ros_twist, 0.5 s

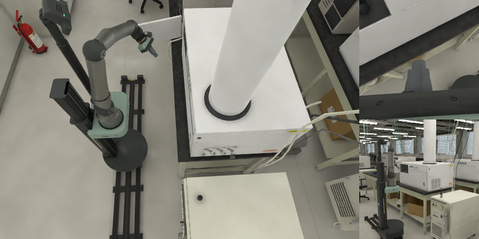R 352 337 1094, 56 -25 -79, -40 -92 0, 0. Base. Camera 432 -654 2174, 4 43 -90, 100 -5 2

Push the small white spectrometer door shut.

twist: {linear: {x: -0.101, y: 0.204, z: 0.097}, angular: {x: 0.01, y: 0.02, z: 0.16}}
gripper: {position: 0.000}
cmd_vel: {linear: {x: 0.000, y: 0.000}, angular: {z: 0.000}}
